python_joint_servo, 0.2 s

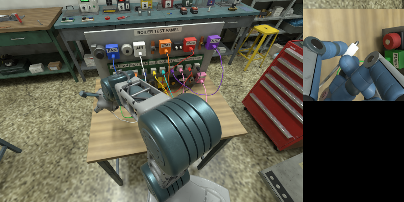R joints -67 25 -8 127 -8 27 76, 402 457 181, 33 46 -83, 86 -50 7, 0, tips 0 -26 158, -23 0 98, 0 -15 134, 0 0 150. Torso joints 589. Base. Head 9 50. Camera 16 175 697, 64 10 -76, 15 -99 0
arm.servo_j([-1.170, 0.439, -0.139, 2.223, -0.133, 0.466, 1.328])
arm.gripper.move(0.000)
arm.move_thumb(0.000, -0.026, 0.158)
arm.move_index(-0.023, 0.000, 0.098)
arm.move_middle(0.000, -0.015, 0.134)
arm.move_ring(0.000, 0.000, 0.150)
torso.move(0.589)
base.move(0.000, 0.000, 0.000)
head.move(0.155, 0.864)

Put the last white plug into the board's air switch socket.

arm.servo_j([-1.233, 0.439, -0.076, 2.138, 0.056, 0.476, 1.403])
arm.move_thumb(0.000, 0.003, 0.143)
arm.move_middle(0.000, -0.010, 0.140)
arm.move_ring(0.015, 0.000, 0.137)
head.move(0.154, 0.864)
